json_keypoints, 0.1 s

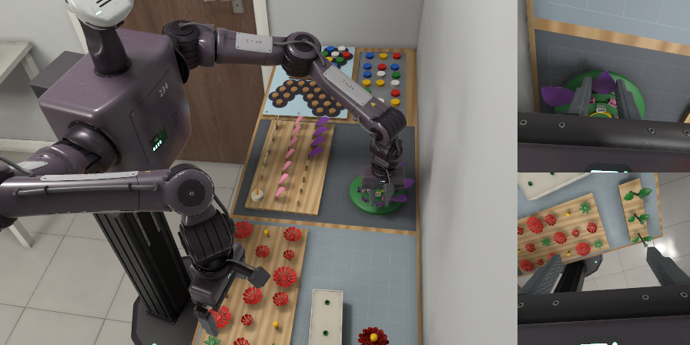R 441 -309 378, 0 0 -100, 0 -100 0, 110. L 595 261 59, 0 -6 -100, -96 -30 1, 30. Base. Camera 756 -654 1191, -35 59 -73, 91 40 -11
{"right": {"points": [441.4, -308.8, 497.6, 441.2, -243.7, 377.7, 441.2, -373.7, 377.5]}, "left": {"points": [594.5, 268.1, 179.0, 571.2, 253.9, 59.6, 618.7, 268.6, 58.9]}, "base": [0.0, 0.0, 0.000]}

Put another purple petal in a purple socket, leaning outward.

{"right": {"points": [441.3, -308.6, 497.6, 441.2, -243.5, 377.7, 441.2, -373.5, 377.5]}, "left": {"points": [594.3, 268.0, 178.4, 563.9, 251.7, 59.0, 625.7, 270.7, 58.1]}}
